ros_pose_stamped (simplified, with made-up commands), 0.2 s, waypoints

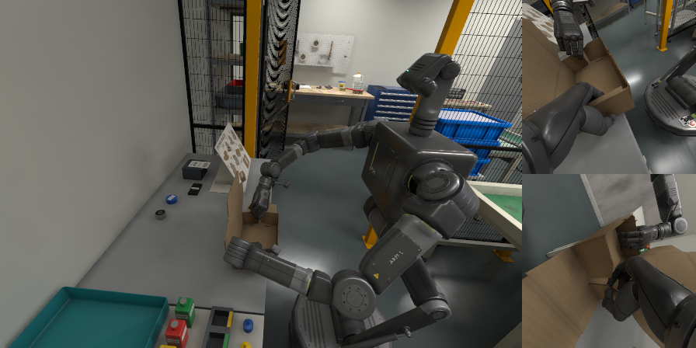R 497 -81 849, 46 9 -88, -18 98 0, 0, tips 17 37 106, 19 50 108, 7 45 63, -10 43 56, -22 42 51. L 452 158 827, -26 0 -97, -1 100 0, 4, tips 16 -41 122, 20 -59 124, 4 -60 123, -12 -60 121, -27 -61 109. Base. Camera 450 715 1523, 3 -87 -49, -100 -6 5
right_pose: {position: {x: 0.4973, y: -0.0813, z: 0.8494}, orientation: {x: -0.090, y: 0.967, z: 0.022, w: 0.239}}
right_gripper: {position: 0.0000}
right_thumb: {thumb_x: 0.0168, thumb_y: 0.0366, thumb_z: 0.1058}
right_index: {index_x: 0.0195, index_y: 0.0503, index_z: 0.1083}
right_middle: {middle_x: 0.0067, middle_y: 0.0451, middle_z: 0.0627}
right_ring: {ring_x: -0.0099, ring_y: 0.0429, ring_z: 0.0558}
right_little: {little_x: -0.0218, little_y: 0.0420, little_z: 0.0507}
left_pose: {position: {x: 0.4518, y: 0.1585, z: 0.8269}, orientation: {x: 0.006, y: -0.992, z: 0.000, w: 0.130}}
left_gripper: {position: 0.0035}
left_thumb: {thumb_x: 0.0156, thumb_y: -0.0409, thumb_z: 0.1219}
left_index: {index_x: 0.0200, index_y: -0.0590, index_z: 0.1245}
left_middle: {middle_x: 0.0037, middle_y: -0.0600, middle_z: 0.1234}
left_ring: {ring_x: -0.0119, ring_y: -0.0605, ring_z: 0.1210}
left_little: {little_x: -0.0271, little_y: -0.0610, little_z: 0.1086}
base: {forward: 0.0000, left: 0.0000, turn_left: 0.000}

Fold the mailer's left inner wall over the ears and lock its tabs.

right_pose: {position: {x: 0.4964, y: -0.0815, z: 0.8477}, orientation: {x: -0.090, y: 0.967, z: 0.021, w: 0.239}}
right_gripper: {position: 0.0005}
right_thumb: {thumb_x: 0.0197, thumb_y: 0.0516, thumb_z: 0.0968}
right_index: {index_x: 0.0223, index_y: 0.0363, index_z: 0.0975}
right_middle: {middle_x: 0.0067, middle_y: 0.0443, middle_z: 0.0633}
right_ring: {ring_x: -0.0100, ring_y: 0.0432, ring_z: 0.0557}
right_little: {little_x: -0.0210, little_y: 0.0411, little_z: 0.0513}
left_pose: {position: {x: 0.4521, y: 0.1584, z: 0.8229}, orientation: {x: 0.009, y: -0.989, z: 0.000, w: 0.148}}
left_gripper: {position: 0.0000}
left_thumb: {thumb_x: 0.0208, thumb_y: -0.0728, thumb_z: 0.1037}
left_index: {index_x: 0.0198, index_y: -0.0413, index_z: 0.1169}
left_middle: {middle_x: 0.0041, middle_y: -0.0538, middle_z: 0.1213}
left_ring: {ring_x: -0.0116, ring_y: -0.0564, ring_z: 0.1200}
left_little: {little_x: -0.0273, little_y: -0.0601, little_z: 0.1092}
base: {forward: -0.0001, left: 0.0001, turn_left: 0.000}
